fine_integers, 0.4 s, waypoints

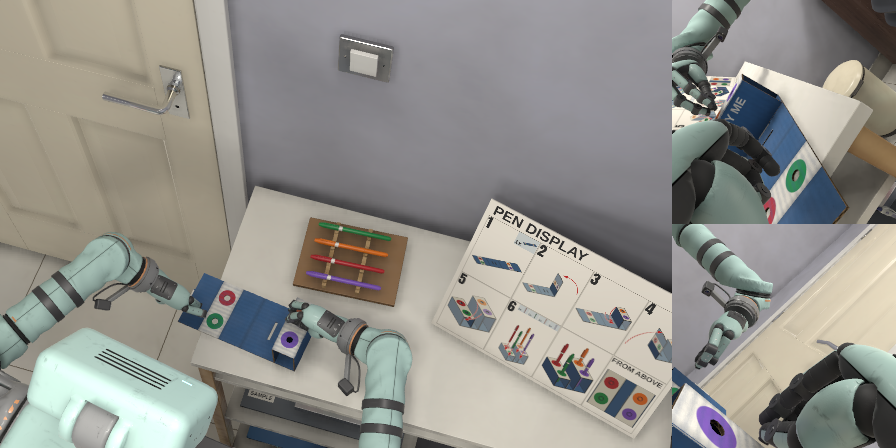R 445 -34 95, 12 63 -77, 15 75 64, 0, tips 12 35 104, 18 43 105, 3 41 105. L 408 166 29, 17 -18 -97, 2 98 -18, 28, tips 13 -11 91, 13 -67 92, 5 -37 62. Base. Camera -126 -296 1678, 44 15 -89, 38 -92 3
44523,-3386,9474,2864,28839,10480,0,1247,3511,10414,1824,4269,10523,313,4100,10454,40772,16587,2909,106,29626,-2648,2788,1316,-1146,9081,1321,-6735,9154,501,-3654,6210,0,0,0

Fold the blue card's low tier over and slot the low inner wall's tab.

44481,-3464,8733,2851,28854,10475,0,1337,3825,10322,1784,4007,10423,324,4019,10405,40765,16602,2890,101,29631,-2640,2813,1327,-1122,9078,1323,-6753,9158,502,-3653,6252,4,7,3
